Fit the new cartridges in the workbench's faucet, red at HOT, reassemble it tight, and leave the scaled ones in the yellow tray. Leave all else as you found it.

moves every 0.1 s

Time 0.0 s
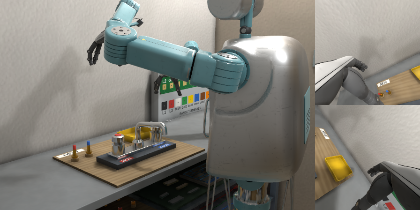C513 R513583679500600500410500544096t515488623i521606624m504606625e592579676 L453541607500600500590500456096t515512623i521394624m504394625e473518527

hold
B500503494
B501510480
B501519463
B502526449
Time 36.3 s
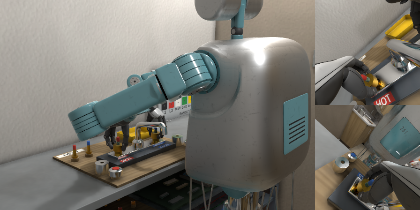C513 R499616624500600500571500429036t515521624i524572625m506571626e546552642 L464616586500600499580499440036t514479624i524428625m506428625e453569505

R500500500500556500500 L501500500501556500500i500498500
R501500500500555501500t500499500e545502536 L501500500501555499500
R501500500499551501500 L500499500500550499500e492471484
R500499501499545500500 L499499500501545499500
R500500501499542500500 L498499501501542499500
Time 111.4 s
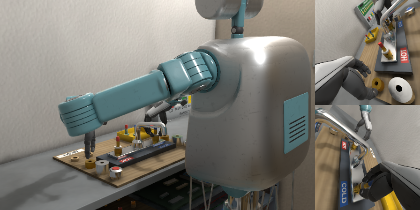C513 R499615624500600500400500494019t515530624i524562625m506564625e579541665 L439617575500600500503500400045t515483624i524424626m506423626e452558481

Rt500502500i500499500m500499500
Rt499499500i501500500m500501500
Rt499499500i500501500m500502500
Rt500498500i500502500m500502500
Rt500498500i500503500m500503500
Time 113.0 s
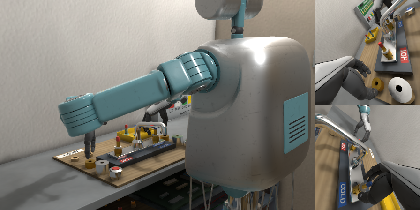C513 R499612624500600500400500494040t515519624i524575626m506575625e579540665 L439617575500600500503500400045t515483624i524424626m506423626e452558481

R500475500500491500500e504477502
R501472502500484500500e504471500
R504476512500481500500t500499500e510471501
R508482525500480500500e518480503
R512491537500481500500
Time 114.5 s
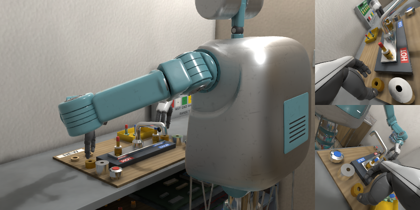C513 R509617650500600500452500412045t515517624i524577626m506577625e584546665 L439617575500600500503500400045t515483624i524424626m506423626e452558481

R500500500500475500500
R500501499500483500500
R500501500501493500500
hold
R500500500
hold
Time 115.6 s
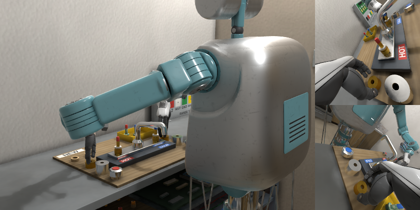C513 R508622650500600500476500403044t515517624i524576626m506577625e576551662 L439622575500600500503500400044t515483624i524424626m506424626e452560482

R500517500t500508500i500492500m500492500e496506497 L501516500t500491500i500509500m500508500
R500511501t500512500i500488500m500488500 L501511500t500488500i500513500m500512500
R501507500t500511500i500494500m500490500 L500506500t500492500i500505500m500504500
R500504500t501501499i500498499m500500499 Lt501496499i499501499m500501499
Rt501508497i499496498m500499498 Lt501489497i499503498m500502498
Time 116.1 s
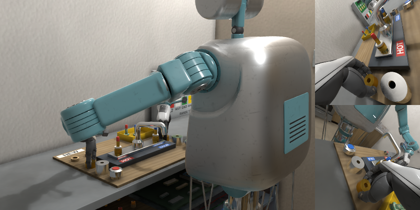C513 R509627650500600500476500403032t515522625i524569626m507568625e575553662 L440627575500600500503501400032t515477625i524430626m506430626e453562483

R500501500t502514496i499493498m500496498 L500501500t502486496i499507498m500506497
R500494500t502516496i499492498m500495498 L500494500
R500486500500498500500 L500486500500498500500t502485496i499509498m500508498
R500477500500492500500m499494498 L500478500500492500500
R500471500500485500500 L500472500500485500500
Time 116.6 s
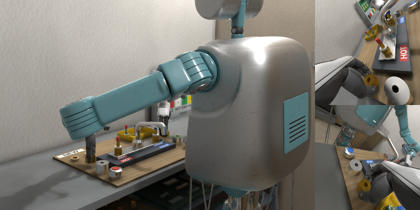C513 R509620650500600500483500401030t515523624i524569625m506568624e575550662 L440620575500600500511500401030t515476624i524430625m506431625e453560481

R499464498500481500500 L502464501500481500500
R498457495500480500500e485477498 L504457502500480500500
R495454487500480500500e482474496 L512453506500479500500
R491456477500479499500 L522456511500480499500
R487469465500480499500 L534469517500480499500
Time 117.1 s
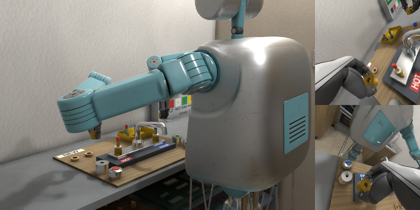C513 R506598642500600500520500402030t515523624i524569625m506568624e567540660 L447598578500600500546500411030t515476624i524430625m506431625e451556482

R484484457500480500500 L541484521499480500500e493508540
R484496457500480500500 L540495520500480500500e496512545
R487501465500480500500 L533501517500480500500e499514543
R492504476499481500500 L522504511500479499500
R495504487499480500500 L513504506500479500500
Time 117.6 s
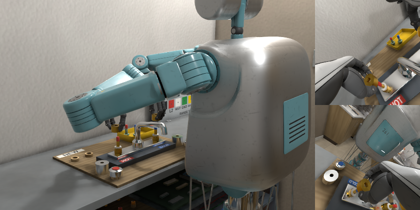C513 R499597625500600500554500416030t515523624i524569625m506568624e552539650 L463597586500600500575500434030t515476624i524430625m506431625e450562503

R498503495500473500500 L506503502500476500500
R499501498500465500500e479496478 L502501501500473500500e505506528
R500500499500462500500 L500500500500471500500e502496529
R500499500500464500500 L500500500499473500500e499487527
R500501501500477500500 L500501500499483500500e498487517
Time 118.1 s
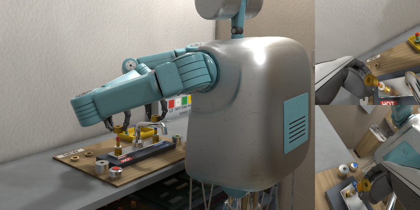C513 R499597624500600499592500462030t515523624i524569625m506568624e542538640 L464597587500600500597500475030t515476624i524430625m506431625e452562518

L500501500
R500501500 L500502500e498493500
R500501499 L500501500e497491499
Le497491500
hold
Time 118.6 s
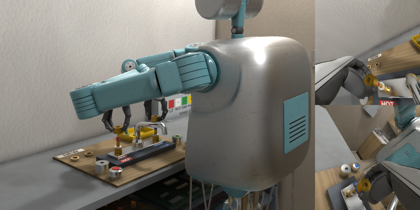C513 R499598624500600500593500464030t515523624i524569625m506568624e541538639 L464598587500600500597500478030t515476624i524430625m506431625e451558519

hold
hold
R500510500 L499510500e498496498
R500520500 L498520501e498495498
R500521499t501515497i498491498m501495499 L498521501e499499498
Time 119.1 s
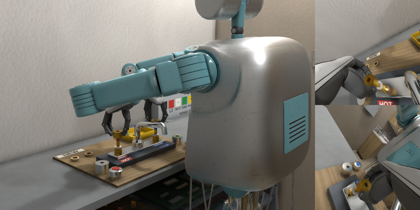C513 R499603624500600499593500464030t515523624i524569625m506568625e541540638 L464603587500600499597500477030t515476624i524430625m506431625e450556519

R500516500 L499516500
R500511500 L500511500
R500507500 L500508500
R500506500 L500506500
R500506500 L500505500
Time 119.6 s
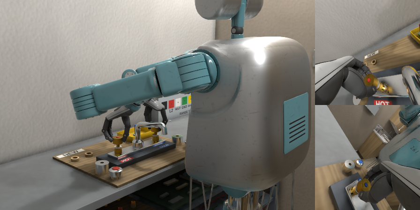C513 R499608624500600500593500464030t515524624i523569625m507568625e540543637 L464608587500600500597500477030t515476624i524430625m506431625e450558519

L500503500
hold
hold
R500507500 L501508500
R500514500 L501514499
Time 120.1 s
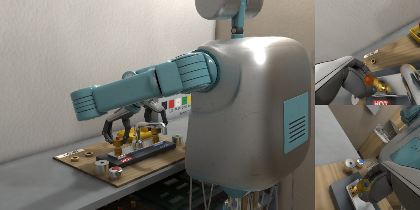C513 R499611624500600500593500464030t515524624i523569625m507568625e540544637 L464611587500600499597500477030t515476624i524430625m506431625e451559519

R500516500 L501516499
R500512500501503500500 L501512500501503500500
R501507500501518500500 L501507500501518500500
R501505500500536501500e514504518 L500503500500536500500e490486469
R500504501500549501500e524504529 L500503501499549499500
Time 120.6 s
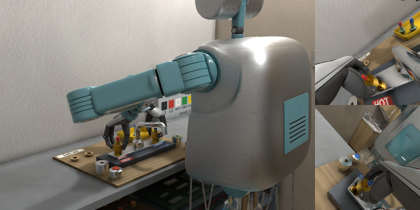C513 R499615624500600500576501435030t514524624i523569625m507568625e543548639 L464615587499600500584500446030t515477624i524431625m506432625e450559512

R500502502500555500500e533503536 L501502500499555499500
R500502501499556500500 L501503500500556499500
R500501501499555500500e543500536 L502503500500555499500e496476473
R501501501499548500500 L502502499500548499500e496472486
R501501501499540500500 L501503499500540499500
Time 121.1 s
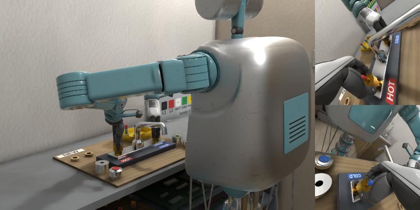C513 R499615624500600501500501400030t513524624i523569625m507568625e562548656 L464615587499600499514499401030t515477624i524431625m506432625e446546496

R501501500499535500500 L501503499500535499500
R501502500500534500500 L501502499500533499500
R501502500500533500500t504515497m499494498e522489512 L500503499500532500500
R501502500500532500500e516480509 L500503500500532500500e499501513
R501502500500532500500 L501502500500532500500
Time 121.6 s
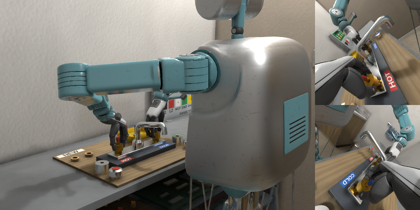C513 R499615624500600501438501421030t514523624i523569625m506568625e574543663 L464615587499600500450500413030t516477624i524431625m506432625e445541500

R501502500499530500500 L501502500500530499500t500484497m500506499
R501502500499527500500e501474501 L501502500500528499500
R501502500500525499500e497476499 L501502500499526500500
R501502499500525499500e501492500 L501502499499526500500
R502502498499527499500e511517504 L501502500500528500500
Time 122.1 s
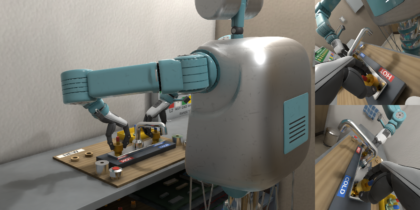C513 R499615624500600501411501455030t514523624i523569625m506568625e576533664 L464615587500600500418500443030t515477624i524431625m506432625e446546508

R501503498499534500500e518540505 L501503500500534500500
R501502499500541500500e514548501 L501503500499540500500
R500502500500547500500t506515497 L500503500499547500500
R500502500500553500500 L500503500500553500500e514501550
R500502499500557501500 L500503500500557500500
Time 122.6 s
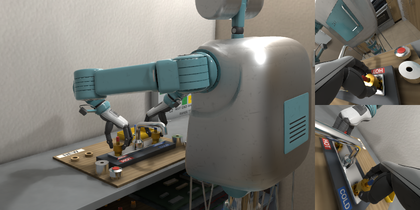C513 R499615624501600500408501538030t514523624i523569625m506568625e578551663 L464615587500600501403500525030t515477624i524431625m506432625e450548528

R500502499501558501500i499492498e461523477 L500503500499558500500i499507499
R499502499501555500500t502507499i500496499m500497499e458516474 L500503500499555500500t500493499i500503500m500503499
R499502499501550500500t499500500i500501500m500501500 L500503500499550500500t500501500i500501500m500501500
R499502499500524500500t500499500 L500503500499524500500i500499500m500499500
R499502499500488500500t501499500i500502500m500502500e506494506 L500502500500488501500t500501500i500498500m500498500e497500495
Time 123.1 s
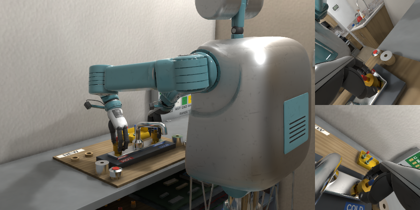C513 R499616624500600499453501589034t513521624i523570625m506570625e562560653 L464616587500600500442500581034t515479624i524429625m506431626e458547544

R500500500500461500500t501498500i500502500m500502500 L500500500500460501500t500502500i500498500m500497500
R500499500500448500500t501498500i500503500m500503500 L500499500500448500500t500503500i500497500m500497500e484502468
R501500500500444500500t500498500e538477524 L500500500500444499500t500503500i500498500m500497500
R501500500500442500500i500502500m500502500 L500500500500443500500t500501500m500497500
R501500500499447500500t501500500 L500500500500448500500i500499500
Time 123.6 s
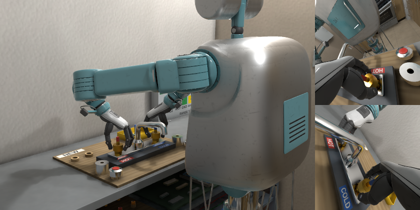C513 R499616624501600501403501523039t514519624i523573625m506573625e578550663 L464616587499600499400499509040t515482624i524427626m506427626e450548527

R500499500499455501500m500501500e509469508 L500499500501455499500e489497457
R500499500499460501500m500501500 L500500500501460499500
R499499501499465500500 L500500499501465499500
R499499501499470500500 L500499500501470500500
R498499501500473501500 L500499500500473500500e498491479
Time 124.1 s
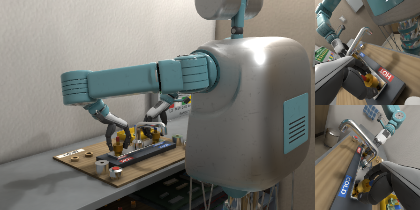C513 R499616624500600500413500451040t515519624i523574625m506574625e577535664 L464616587500600500421500438041t515481624i524426626m506426626e446546508

R499500501500474501500e499517499 L500500500500474500500
R500500500500473500500e502532499 L501501500500473500500
R501500500500472500500e499535497 L500501500500472500500e499483488
R500500500500471500500e494531494 L500500500500472500500
R500501499500471500500 L500500499500472500500
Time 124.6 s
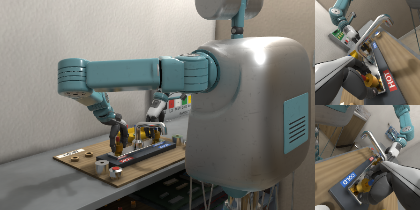C513 R499616624500600500447500415040t515519624i523574625m506574625e576548663 L464616587499600499460499408041t515481624i524426626m506426626e445538502

R500500499500471500500 L501500499500472499500e500494491
R500499500500470500500 L501499500500471499500e501512487
R500500500500469500500 L500500500500469500500e503527486
R500501500500469500500 L499500501501468500500e505534489
R500501500501463501500 L499500501500462500500
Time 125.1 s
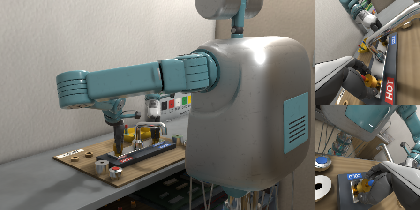C513 R499616624500600499501499400040t515519624i523574625m506574625e564552657 L465616586500600499514499401041t515481624i524426626m506426626e446545496

R500501500501454500500 L498500500500453500500
R499500500501447500500t500505500i500496500m500495500 L499499501501447501500t500494500i500506500m500506500
R499500500500444500500 L500500501501444501500
R500500501501446500500t500505500i500496500m500495500e466493466 L500500501500446501500t500495500i500506500m500506500e507522545
R500500501501450500500t500501500i501500500m500501500 L500500500499450501500i499502499m500502499
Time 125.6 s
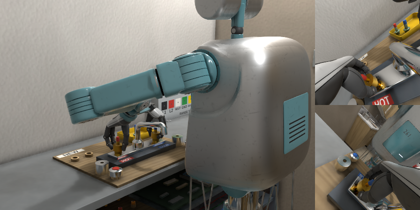C513 R499616624500600499582500443033t515522625i524571625m506570625e545551641 L464616587500600500589500454033t515478625i525431626m506430626e449559509

R500500501501473500500t500506498i500498499m500498499 Lt501492498i499503499m500505498
R500500500501509500500t500512497i499495499m500494498 L501501500500509500500t502485496i499506498m500506497
R501500500501538500500t501515497i499493499m500492498e517502521 L500501500500538500500t502487497e491483468
R500500500500552500500 L501500500500552500500t501487497
R500500500500556500500t502515497i499493499m500492498 L501500500499556500500t501486497i499507499m500507498
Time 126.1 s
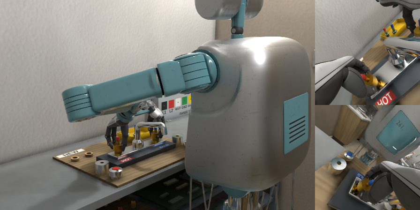C513 R499616624500600500553500415031t515524624i524570625m506570625e548551644 L464616587500600500564500423030t516476624i524431625m506431625e448556505

R500500500500555500500e543503536 L501501500499557500500t500485496e496475468
R500500500499551500500 L501500500500552499500e496472482
R500500500499543500500 L501500500501543499500
R500500500500537500500 L501500500501536499500e497479503
R500500500500534500500 L500500500500534500500
